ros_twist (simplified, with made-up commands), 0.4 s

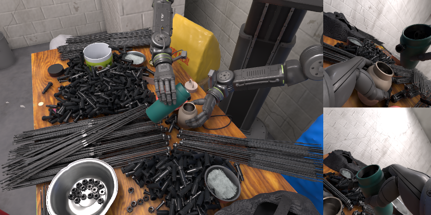R 403 -241 161, 49 39 -78, 74 28 61, 53, tips 16 6 104, 17 71 105, 3 71 105, -11 70 102, -23 63 91. L 356 -199 51, 47 -81 -35, -87 -50 0, 59, tips 13 -4 104, 18 -75 105, 4 -77 105, -11 -77 102, -23 -74 92. Camera 872 -88 703, -60 -24 -76, -38 92 1

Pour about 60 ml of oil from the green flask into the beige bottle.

right_twist: {linear: {x: -0.010, y: -0.009, z: -0.009}, angular: {x: -0.45, y: 0.47, z: 0.16}}
right_gripper: {position: 0.038}
right_thumb: {thumb_x: 0.000, thumb_y: 0.000, thumb_z: 0.000}
right_index: {index_x: 0.000, index_y: 0.000, index_z: 0.000}
right_middle: {middle_x: 0.000, middle_y: 0.000, middle_z: 0.000}
right_ring: {ring_x: 0.000, ring_y: 0.000, ring_z: 0.000}
right_little: {little_x: 0.000, little_y: 0.000, little_z: 0.000}
left_twist: {linear: {x: 0.001, y: 0.000, z: 0.000}, angular: {x: 0.00, y: 0.00, z: 0.00}}
left_gripper: {position: 0.044}
left_thumb: {thumb_x: 0.000, thumb_y: 0.000, thumb_z: 0.000}
left_index: {index_x: 0.000, index_y: 0.000, index_z: 0.000}
left_middle: {middle_x: 0.000, middle_y: 0.000, middle_z: 0.000}
left_ring: {ring_x: 0.000, ring_y: 0.000, ring_z: 0.000}
left_little: {little_x: 0.000, little_y: 0.000, little_z: 0.000}
